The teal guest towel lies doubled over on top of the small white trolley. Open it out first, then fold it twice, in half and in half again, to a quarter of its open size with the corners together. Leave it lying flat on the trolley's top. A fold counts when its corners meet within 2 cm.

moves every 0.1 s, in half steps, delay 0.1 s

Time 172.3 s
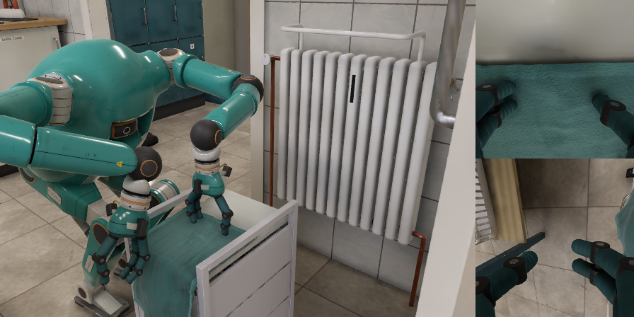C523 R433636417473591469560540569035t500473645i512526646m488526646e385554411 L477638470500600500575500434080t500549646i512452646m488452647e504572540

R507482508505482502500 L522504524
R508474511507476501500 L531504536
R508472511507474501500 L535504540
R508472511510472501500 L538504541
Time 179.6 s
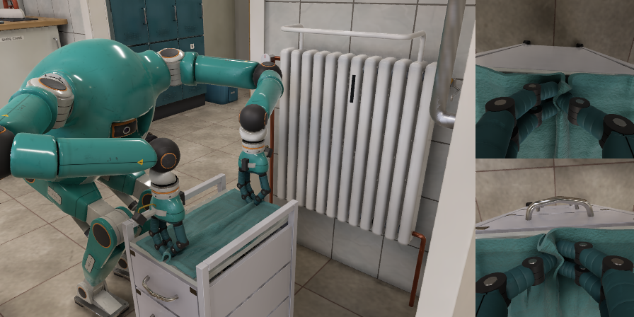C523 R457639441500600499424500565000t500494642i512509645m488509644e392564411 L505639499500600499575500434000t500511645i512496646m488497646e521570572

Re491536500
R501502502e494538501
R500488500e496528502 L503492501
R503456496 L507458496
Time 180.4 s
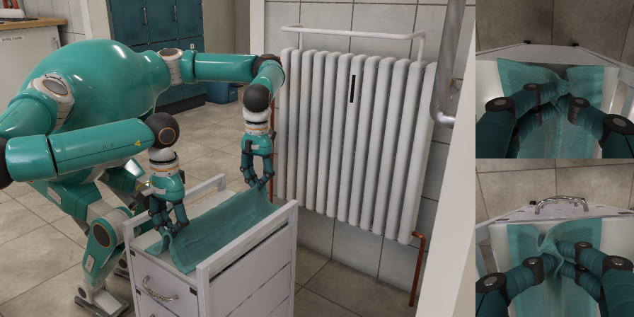C523 R459622439501600500424501566000t500494642i512509645m488509644e390569411 L508622496500600500575500434000t500511645i512496646m488498646e521563571

R553430455499500498500 L554430452498500496500
R557444450495500496500 L558444448495500496500
R543468463492500493500 L542468461493500492500
R511508492489500488500 L510508492491500487500
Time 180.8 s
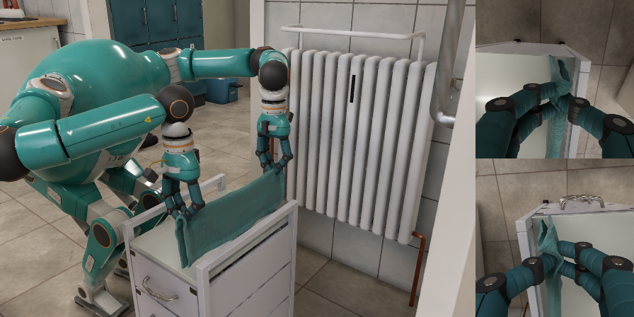C523 R469608429503600498425503566000t500494642i512509645m488509644e397565412 L519609486502600498575497434000t500511645i512496646m488498646e518556564

R479544516486500483500 L479544520486500483500m500522487
R456566533482502480500 L461566537484500479500e519520560
R448574542481502478500 L451572543481500478500
R448572542482500480500 L447570545482500480500
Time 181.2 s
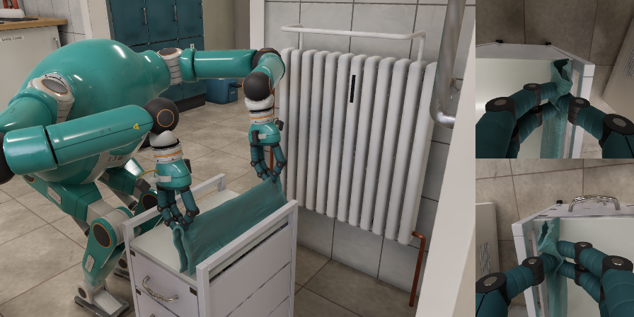C523 R465618433515598486426520565000t500493642i512508645m488508644e391566411 L514618490516598487574480435000t500511645i512496646m488498646e520558570

R450564541485500481500t500521488 L451564543484500484500
R455552538487500484500 L455552538487500484500
R463536532490500490500 L463538532491498487500
R477522520494500494500 L477522520494500494500
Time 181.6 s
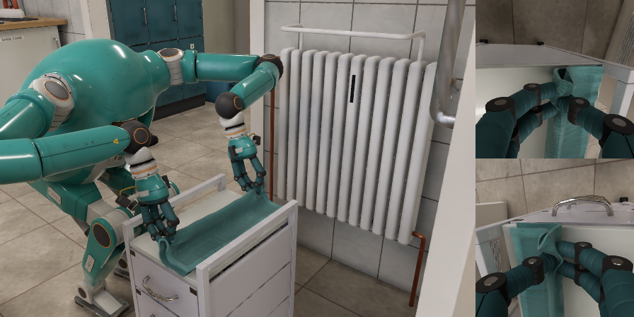C523 R455631442528593476430537561000t500493642i512508645m488508644e382569410 L504631499528593476570463439000t500511645i512496646m488498646e522565579

R487512509497500495500 L488512511496500497500
R494508510498498496500e496520502 L491508509
R505508522496492497500e505576509 L491508509499500498500
R503508521e495632523 L492508507498500496500
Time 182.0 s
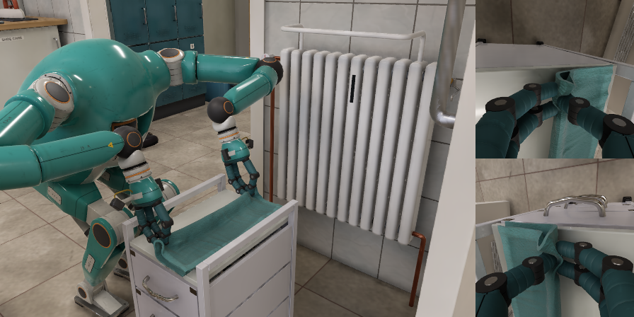C523 R452633446531591473430541559000t500493642i512508645m488508644e380573410 L501633502530592473569460440000t500511645i512496646m488498646e522568581

R485508501499504498500e469648540 L492508507498500496500
R478508489500510500500e466598530
R488504491500506500500i500481491e484538513
Re497508504 L500500500
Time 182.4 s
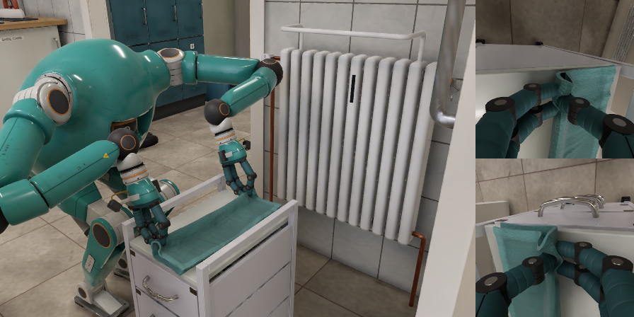C523 R450635446532591473432542560000t500493642i512508645m488508644e376598417 L500635503532591472569458441000t500511645i512496646m488498646e522569581

R500500500
Rm500482491
hold
Rt500522487
hold
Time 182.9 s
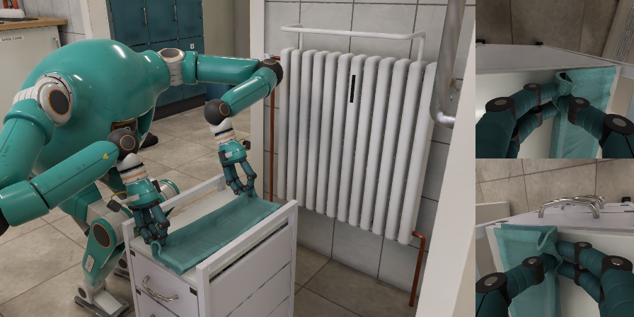C523 R450635446532591472432542560000t500493642i512508645m488508644e376599417 L500635503532591472569458441000t500511645i512496646m488498646e522569581

L503502501
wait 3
Rt500519489i500483492m500484493 Lt500474485i500520489m500519489
Rt500506496i500495497m500496497 Lt500488493i500505495m500504495
Rt500488502i500510501m500511501 Lt500507499i500486500m500485500
Rt500481503i500517502m500517502 Lt500516501i500479501m500478501
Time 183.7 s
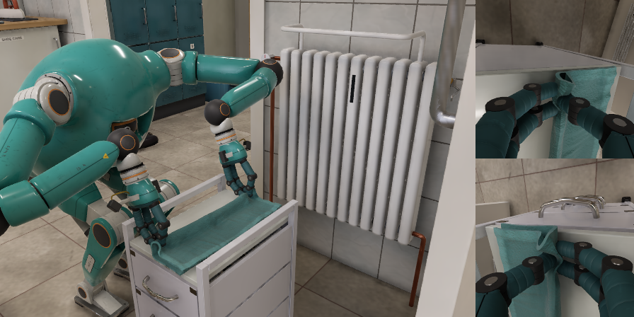C523 R450635446532591472432542560000t500493642i512508645m488508645e376599417 L500635503531591472569458441000t500511645i512496646m488497646e522569581

Rt500479503i500518502m500518502 Lt500519501i500478501m500477501
Rt500488502i500511501m500510502 Lt500512502i500487501m500486501
Rt500496500i500504500m500504500 Lt500504500i500495500m500495500
hold
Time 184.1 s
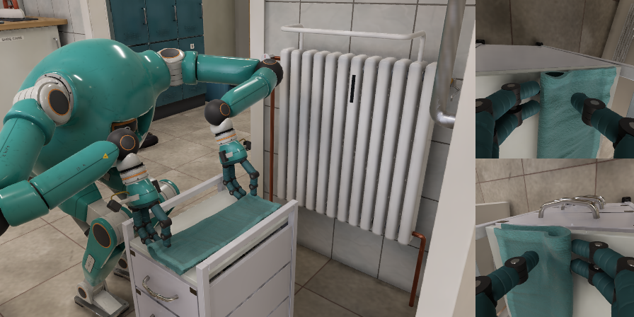C523 R450635446532591472432542560035t500473645i512525647m488525646e376599417 L500635503532591472569458441035t500527645i512475646m488475646e522569581

Rt500501500 Lt500499500
Li500501500
hold
Rm500499500
R500498500 L498498501
R498496501501500502500 L498494501501500502500
R497482504505500504500t500492500i500507500m500507500e510480492 L498482501506500506500t500507500i500492500m500493500
R496460505511500512500e521448480 L495462503511500512500e501464497
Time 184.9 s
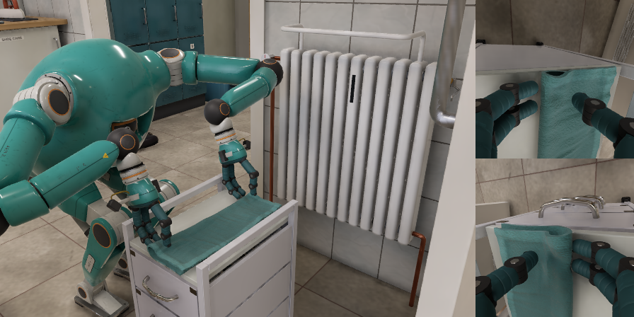C523 R450634446531591472431542560035t500474646i512526647m488525646e376599417 L500634503531591472569458440035t500527645i512475646m488474647e522569582

R496448502513500516500t500494500e523430476 L495450503512502514500
R497454499512498514500e516434480 L496456500510504510500
R499464494511500512500e507442485 L494466494509510504500
R500470487511500512500e501452490 L494472489508516502500
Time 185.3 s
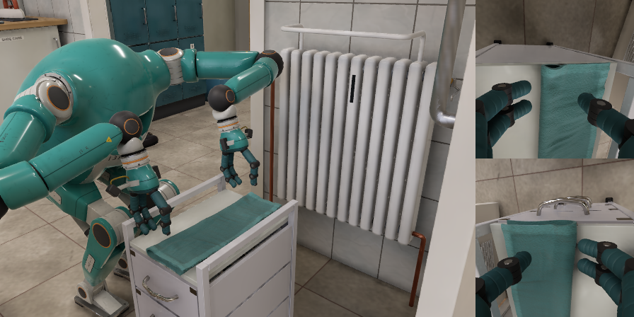C523 R449625447523595480428530562049t500466646i512532647m488532646e380586413 L499626504523595479571469437049t500533645i512467647m488468647e522561581

R499472485510500510500 L492472486505522502500
R498474483508500510500 L490474482505526502500
R497476479508500510500 L488476479507530501500
R498476476508498510500e494474497 L488478479507534501500
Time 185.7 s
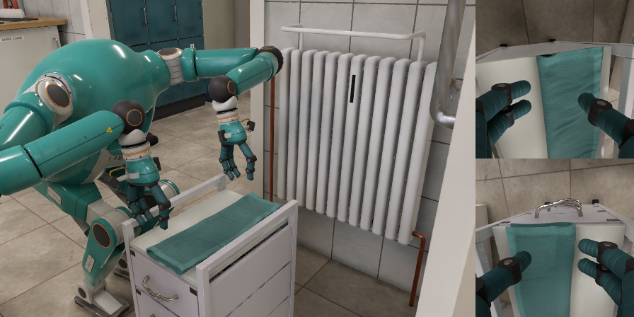C523 R449619444515598487426520565049t500466646i512533647m488532646e380579411 L497620501519596481560473425049t500534645i512467646m488467647e522558578

R497478474507498508500e488464495 L488480477504536500500
R497478474506500506500e486462496 L488480474504536500500
R496478472506500506500 L487482475507536501500
R498476471506500506500 L487482475505536502500
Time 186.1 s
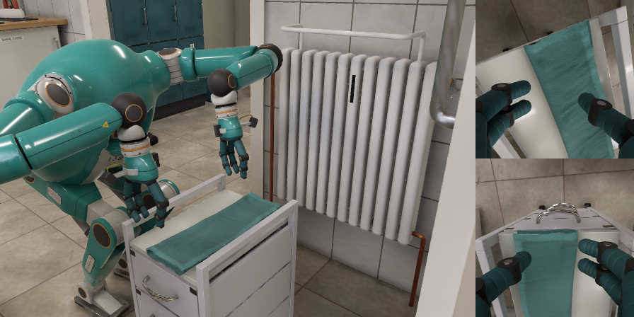C523 R448614439509599492425512565049t500466646i512533647m488532646e378572410 L494615496514597481538477410049t500534645i512467646m488467647e521556574

R499474473505500504500t500492500i500507500m500508500 L487484475504534500500
R499472473502500504500t500484500i500516500m500516500 L488484474506532499500
R497470474502500504500t500477500i500523500m500523500 L488484474507532501500
R501468472502500504500t500476500i500524500m500524500 L487484473507532501500
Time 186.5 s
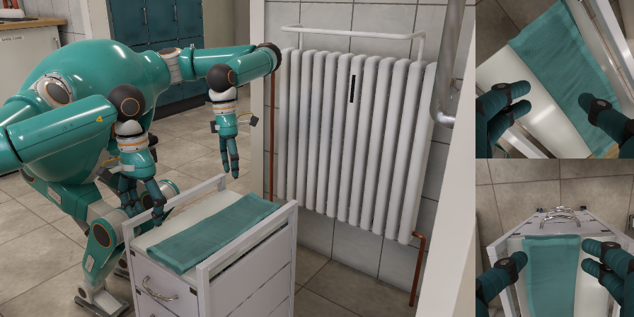C523 R447609433505600495425507565063t500459646i512539647m488539646e377568410 L491611491510598483514482403049t500534645i512467646m488467647e519554568

R502464470504500503500e496472500 L486484471507532501500
R502462467e498468501 L487484468507534501500
R502460467501500502500e503474501 L487486468507534501500
R504460466e507478501 L488486466508534502500
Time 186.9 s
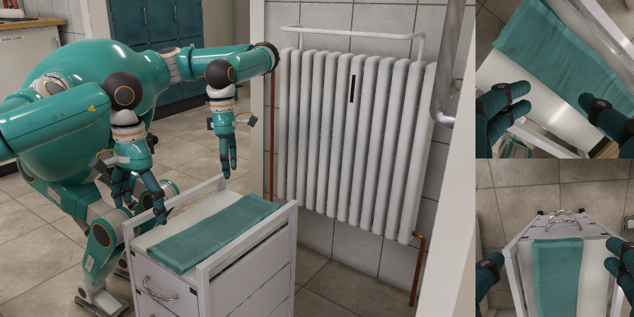C523 R447601426504600497425504566109t500436646i512562647m488562647e376563410 L488608484505599487489487401049t500534645i512467646m488467647e516553561

R505458463501500502500e505470502 L487486464508534502500
R505460463e505472502 L488486466507534501500
R504460466501500502500e510478501 L489488467506534499500
R504462466t500501500e514478501 L489490467507532501500
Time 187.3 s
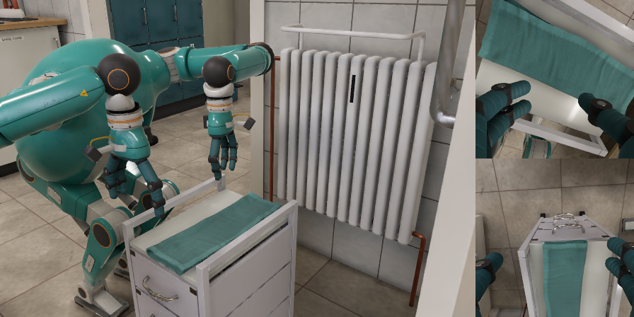C523 R448592418502600499425503566110t500435646i512563647m488563647e378558411 L485605477501600492464493407049t500534645i512467646m488467647e512551552

R505464468501500502500e514480501 L489490467507530501500
R504466470e514482501 L491490471506528499500
R504470475e510482501 L493490474504524500500
R504474477500500500500 L492492477504522500500
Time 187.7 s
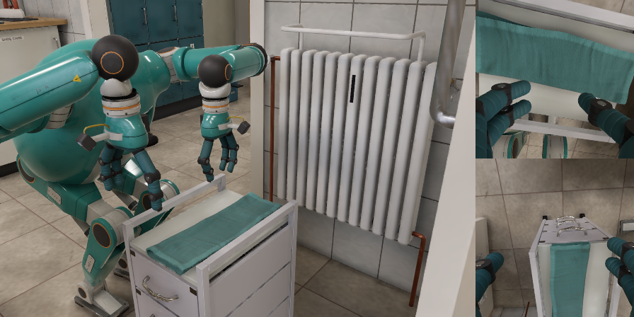C523 R449584411501600500425501566109t500436646i512563647m488563647e380554411 L483603470500600498444498417049t500534645i512467646m488467647e506551543

R502482483e506484503 L493494483503516501500e485498485
Re501488502 Le494496494
R500496500500500500500 L500500500500502500500
R500500500
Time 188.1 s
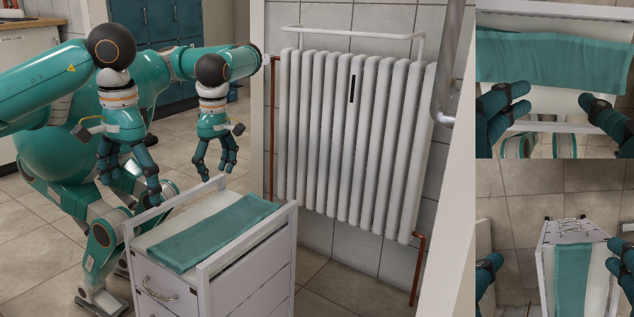C523 R449580407500600500425500566109t500436646i512563647m488563647e381550411 L482601467500600500435500424049t500534645i512467646m488467647e503549539

hold
hold
hold
L499498498
hold
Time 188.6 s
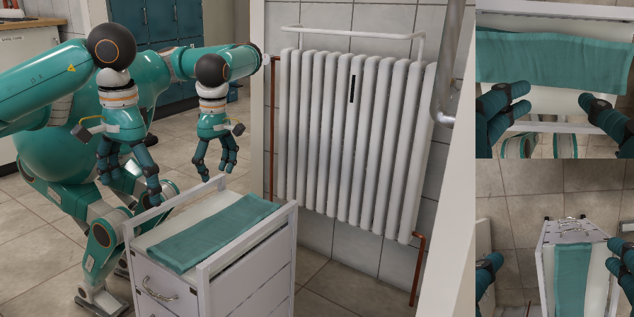C523 R449580407500600500425500566109t500436646i512563647m488563647e382551411 L482601467500600500434500425049t500534645i512467646m488467647e503549539

hold
hold
L504534498500502500500
L508572498
L510596497500504500500
